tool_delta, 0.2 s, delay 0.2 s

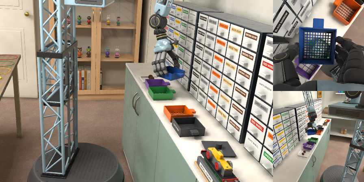R 215 506 1719, 28 91 -30, -72 0 -69, 111, tips 0 -72 176, 30 62 178, 0 62 178, -30 62 178. Camera 674, 2 35 94, 100 -6 0

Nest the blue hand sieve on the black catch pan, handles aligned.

R590563530490500520485t500517501i500490500m500490500r500490500
